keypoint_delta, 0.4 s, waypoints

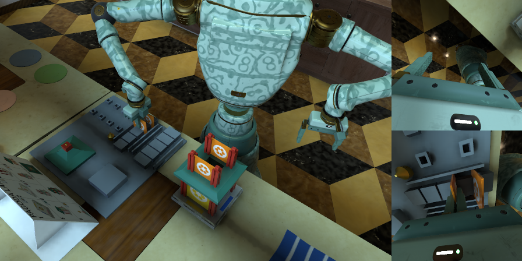R -192 954 886, 0 100 0, 60 0 80, 3. L 450 791 675, -1 100 1, -97 -1 23, 110. Base. Camera 1009, 3 74 67, 100 -5 0

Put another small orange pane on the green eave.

R519393482504499502492499499 L500500500
